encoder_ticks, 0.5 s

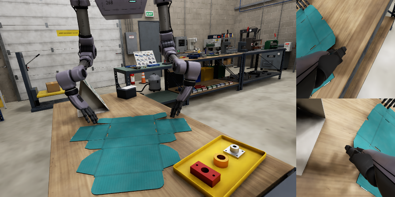R joints -22 4 97 16 -75 -89, 215 -300 39, -3 -44 -90, 5 90 -44, 29, tips 55 104 74, 30 143 97, 5 154 102, -20 145 97, -44 119 89. L joints -16 6 93 17 -78 -96, 252 315 39, 3 44 -90, 6 90 44, 30, tips 55 -104 74, 30 -143 97, 5 -154 101, -20 -145 98, -44 -120 88. Torso joints 686. Base. Camera 1075 19 378, -95 8 -30, 11 99 -7
1801,2098,3154,2226,1193,1036,29,55,104,74,30,143,97,5,154,102,-20,145,97,-44,119,89,1868,2117,3104,2243,1164,958,30,55,-104,74,30,-143,97,5,-154,101,-20,-145,98,-44,-120,88,686,0,0,2048

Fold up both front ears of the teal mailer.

1801,2052,3181,2181,1164,1028,30,55,103,75,30,143,97,5,154,101,-21,144,97,-45,122,85,1847,2063,3148,2188,1142,970,30,55,-104,74,30,-143,97,5,-154,101,-20,-144,97,-45,-122,85,686,0,0,2048
